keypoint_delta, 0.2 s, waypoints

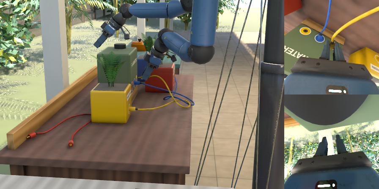R -225 278 2010, -67 74 8, -11 0 -99, 30. L 11 407 1848, -44 87 25, 2 29 -96, 16. Base. Camera 1361, 0 26 97, 100 1 0

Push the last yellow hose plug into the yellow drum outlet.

R500500501499501498500500498 L493503550507491544513497512 B500500500
